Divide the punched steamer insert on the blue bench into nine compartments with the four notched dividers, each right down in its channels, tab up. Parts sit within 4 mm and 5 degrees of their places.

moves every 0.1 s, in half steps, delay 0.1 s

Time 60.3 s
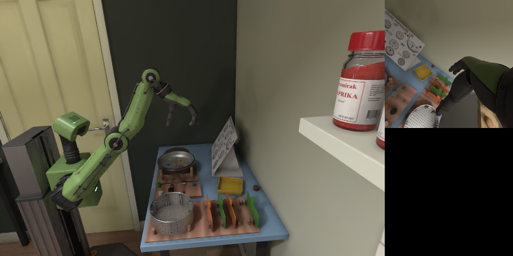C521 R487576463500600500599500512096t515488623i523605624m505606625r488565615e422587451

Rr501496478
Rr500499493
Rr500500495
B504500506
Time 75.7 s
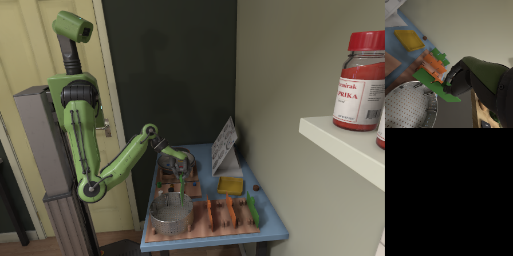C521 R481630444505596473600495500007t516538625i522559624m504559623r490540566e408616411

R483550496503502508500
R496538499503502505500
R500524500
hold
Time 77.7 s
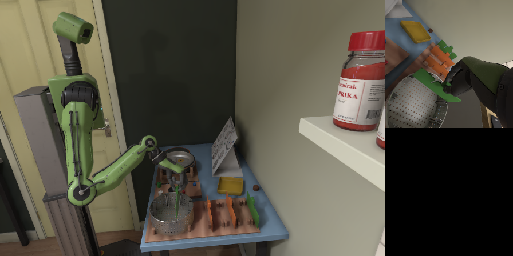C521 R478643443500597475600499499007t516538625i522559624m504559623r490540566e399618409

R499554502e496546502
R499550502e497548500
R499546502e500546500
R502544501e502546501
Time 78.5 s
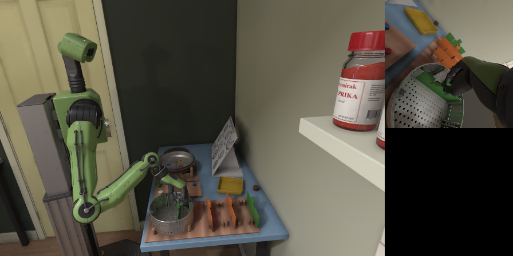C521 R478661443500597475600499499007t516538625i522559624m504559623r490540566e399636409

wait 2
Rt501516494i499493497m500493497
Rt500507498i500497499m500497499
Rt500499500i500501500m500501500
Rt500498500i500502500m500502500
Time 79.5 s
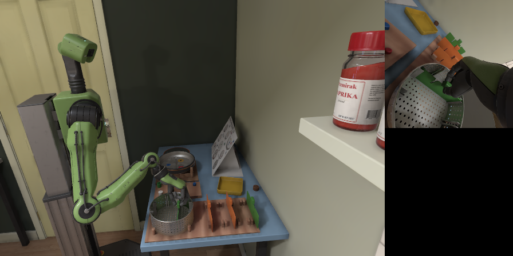C521 R478661443500597475600499499015t516533625i522564624m503563623r490540566e399637409

Ri501503501m502503501
Rm502500501
Ri500500501m501500501
hold
R500498500
R500494500
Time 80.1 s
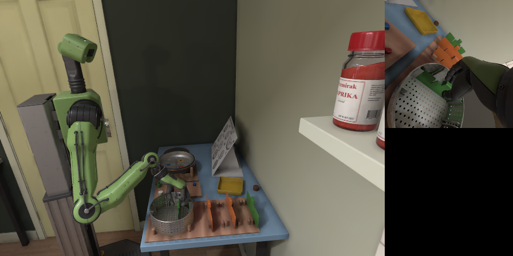C521 R478661443500597475600499499029t515525625i523569625m506569626r490540566e399637409

R500488500498500499500
R502478501
R504466501497500497500
R520464501495500496500
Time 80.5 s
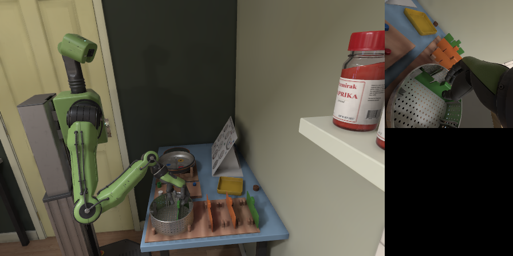C521 R478658443501597475600499499029t515525625i523569626m506569626r490540566e400636409

R541468504
R567480505497502497500
R587494504
R598502503
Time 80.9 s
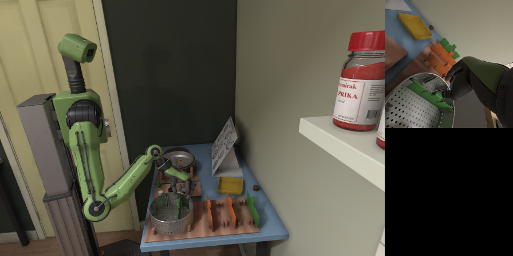C521 R485652443503596472600497498029t515525625i523569626m506569626r490540566e409637413

R601500502
R602498504500500500500
R604498502500498500500
R604500502500498503500
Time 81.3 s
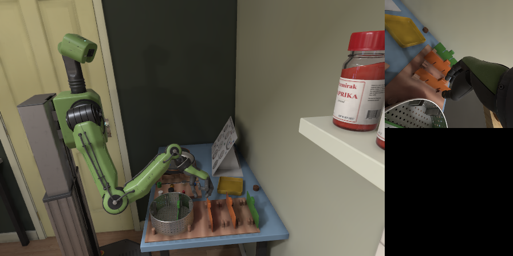C521 R506652444502596472600497498029t515525625i523569626m506569626r490540566e424637423

R599500501
R597500501502498501500
R595498500502498501500
R588500502502498501500
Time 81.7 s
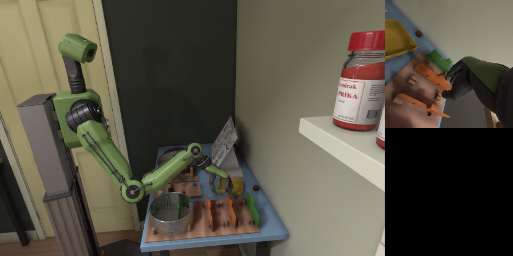C521 R527652445500596473600499499029t515525625i523569626m506569626r490540566e439632432

R582500500503498500500
R577502500503498500500
R574498500503498500500
R567498499503496500500
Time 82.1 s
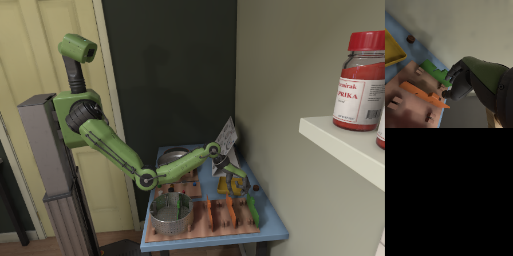C521 R544652445499597475600501501029t515525625i523569626m506569626r490540566e451624439

R559500498503496497500
R545506499
R531510501503498497500
R518512500
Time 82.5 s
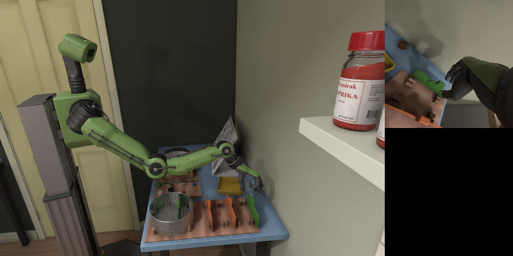C521 R556652445500597477600501503029t515525625i523569626m506569626r490540566e460614444

R510510501
R504506501
hold
R500500500500500500500
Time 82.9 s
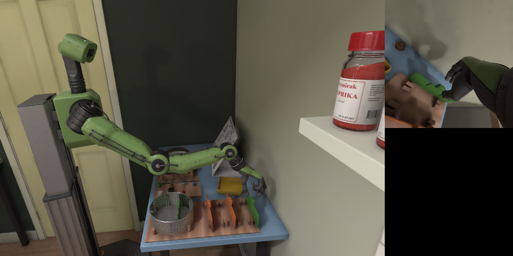C521 R559654445501597477600500503029t515525625i523569626m506569626r490540566e462612445

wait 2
R499506502
R499512502
R499522502
R500526500
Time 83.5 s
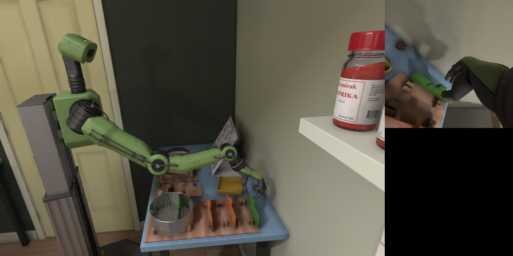C521 R559656445501597478600500504029t515525625i523569626m506569626r490540566e462612446

R500528500503500500500
R500524500
R500516500
R500510500
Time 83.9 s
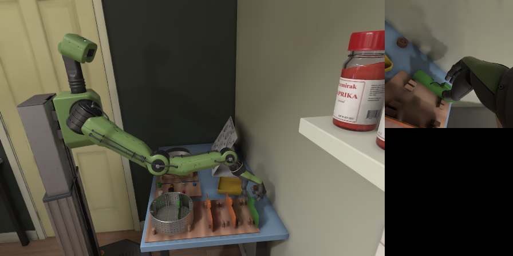C521 R559661445501598478600500503029t515525625i523569626m506569626r490540566e462613446

R500504500500500500500
hold
hold
Rt501510500i498496500m498495501
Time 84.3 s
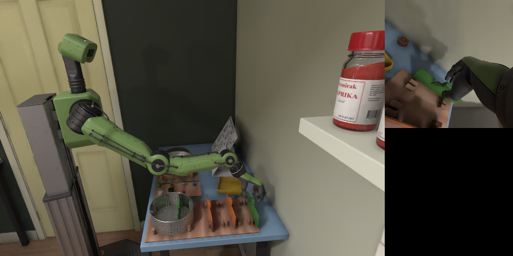C521 R559662445501598479600500503029t515525625i523569626m506569626r490540566e462613446

Rt501514499i498491498m498491497
Rt501514498i499491497m498491496
Rt502516496i500491497m500491496
Rt502517495i500491497m500491496
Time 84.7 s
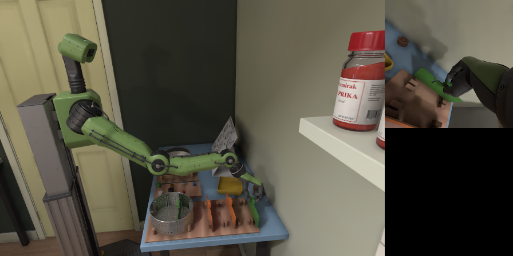C521 R559662445501598479600500503009t516537624i522561624m504561623r490540566e462613446

Rt502518494m501491495
Rt501518494m500492496
Rt500519493
Ri499491497m500494497
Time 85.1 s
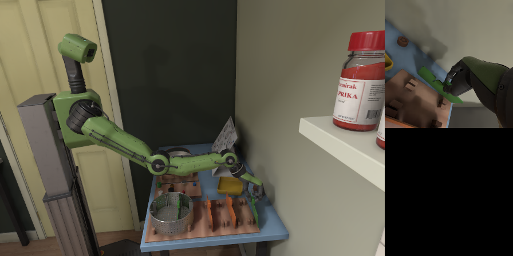C521 R559662445501598479600500503006t517538624i522561624m504559622r490540566e462613446

hold
hold
R500498500
R500490500e500490500
R500476500e500476500
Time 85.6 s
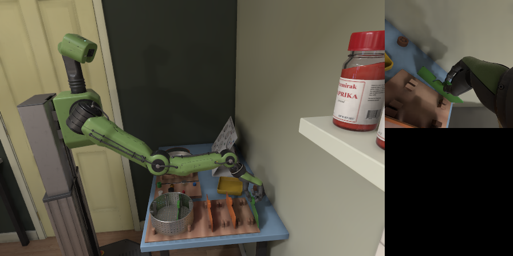C521 R559662445501598479600500503006t517539624i522561624m504559622r490540566e462613446

R499462502e500464500
R499454502e498458499
R499446502e498456499
R500446500e500456500
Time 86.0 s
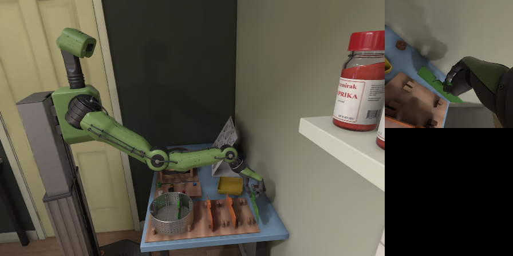C521 R559655445501598479600500503006t517539624i522561624m504559622r490540566e462606446

R500454500e500458500
R500458500e500458500
R500458500e500458500
R500458500e500458500
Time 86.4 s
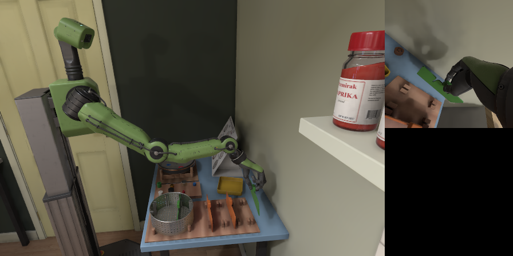C521 R559645445501598478600500503006t517539624i522561624m504559622r490540566e462597446

R500458500e500458500
R500460500e500458500
R500458500e500458500
R499456502e498458499
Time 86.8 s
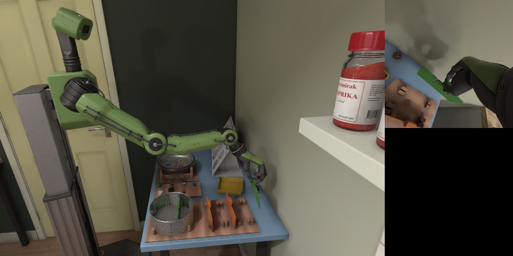C521 R559637445501598478600500503006t517539624i522561624m504559622r490540566e462589446

R499456502e498458499
R498458499e500458500
R500458500e500458500
R500460500e500458500
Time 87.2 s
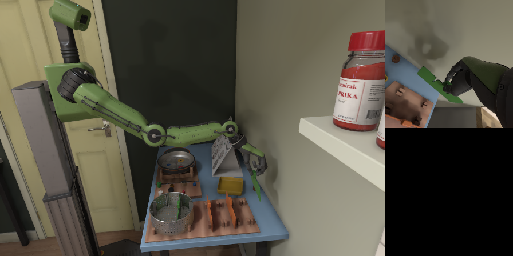C521 R559628445501598478600500503006t517539624i522561624m504559622r490540566e462580446

R500458500e500458500
R500460500e500458500
R500468500e500460500
R499482502e499472502
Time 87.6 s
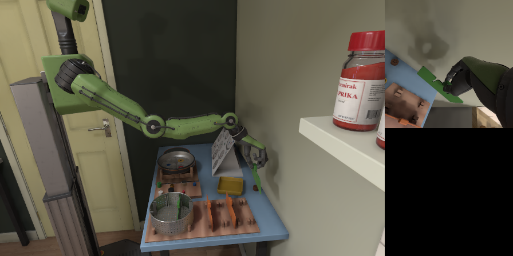C521 R559619445501598478600500503006t517539624i522561624m504559622r490540566e462571446

hold
hold
hold
hold
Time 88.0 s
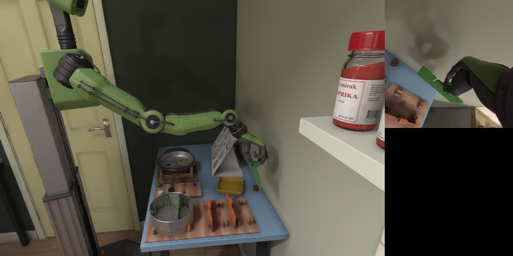C521 R559617445501598479600500503006t517539624i522561624m504559622r490540566e461568446

hold
R497494500
R494492500
R486488501
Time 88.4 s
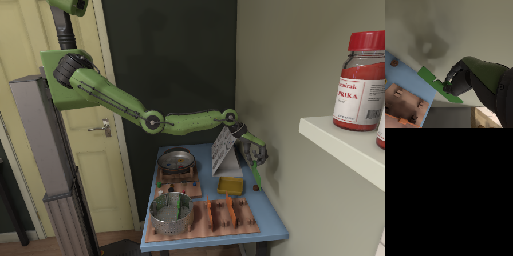C521 R559617445501598478600500503006t517539624i522561624m504559622r490540566e461568446

R476484500497502500500
R458486503497502503500
R441494504496502505500
R428502504495502506500
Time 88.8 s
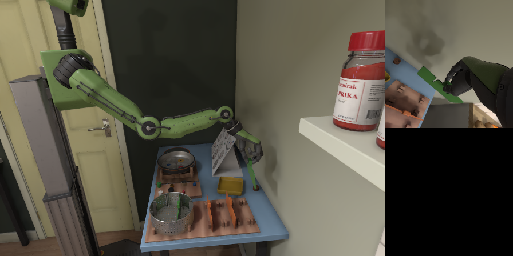C521 R552614446499597477600501502006t517539624i522561624m504559622r490540566e457573444

R419506502495502506500
R417504505
R417500505
R412498504497500500500
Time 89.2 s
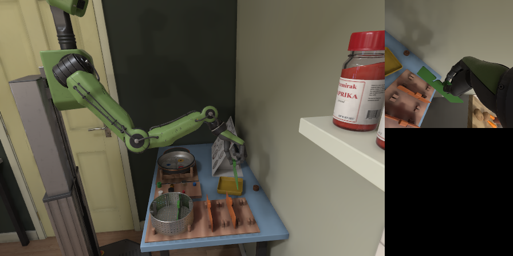C521 R536615446497597474600504501006t517539624i522561624m504559622r490540566e446583439

R406500501497500500500
R401502502
R398502502498500499500
R395500502
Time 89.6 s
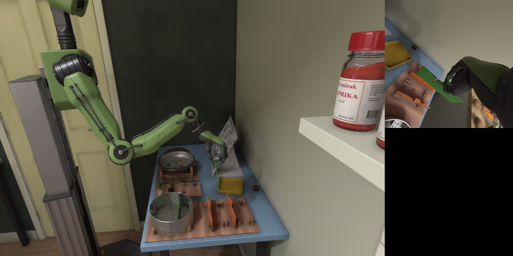C521 R516615446497596473600503501006t517539624i522561624m504559622r490540566e432591431

R394500501500498500500
R394500501500498500500
R395502499
R393500498503496500500
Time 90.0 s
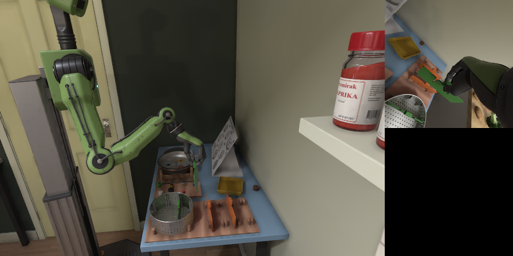C521 R495615446499596473600502503006t517539624i522561624m504559622r490540566e416595422

R395500499
R398508499503494503500
R402524497503494505500
R422552496505496510500
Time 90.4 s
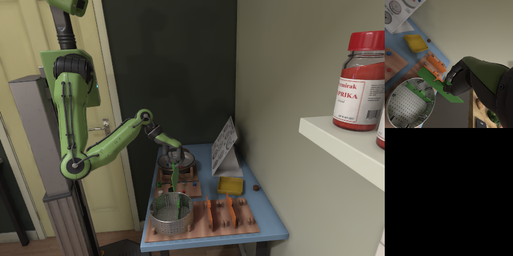C521 R473616445500597474600502506006t517539624i522561624m504559622r490540566e399593412

R443576493506500511500
R467588493508502509500
R482584493508502507500
R491572495506500505500
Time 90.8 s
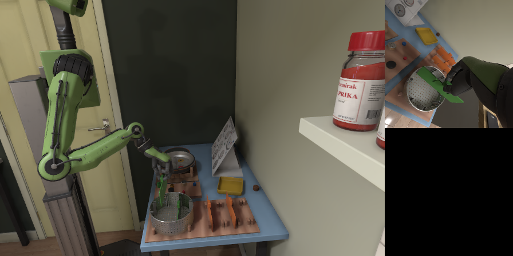C521 R463631444494598479599508507006t517539624i522561624m504559622r490540566e384590407

R495556496506500502500
R500536497
R500522497
R500510500
